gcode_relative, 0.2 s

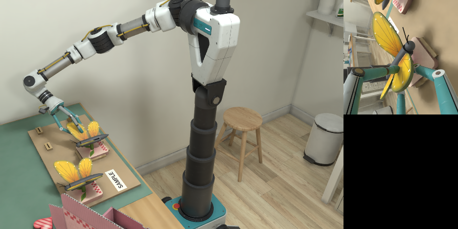R 502 -253 108, -45 69 -56, 6 -61 -79, 0, tips 0 -8 199, 4 3 199, -4 3 199. Base. Camera 762 997 1027, -42 -72 -55, -87 48 4

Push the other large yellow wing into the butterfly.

M100 (thumb) 0.0 -19.7 7.4
M100 (index) 21.6 13.8 12.6
M100 (middle) -23.8 14.7 13.7
